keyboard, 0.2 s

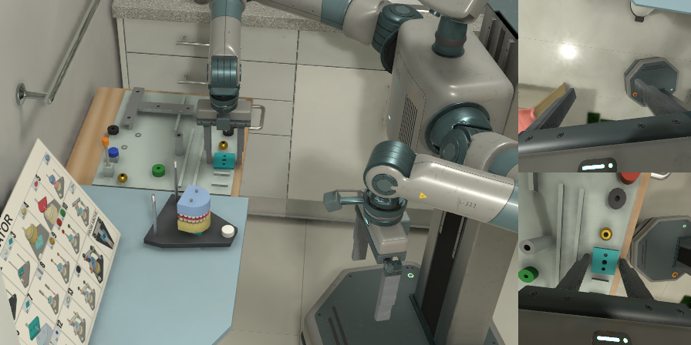R -49 1319 1587, 0 100 0, 100 0 -3, 64. L 224 1065 954, 0 100 0, -19 0 98, 128. Base. Camera 1319, 2 65 76, 100 -3 0

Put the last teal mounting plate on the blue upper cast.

R> f1 x40
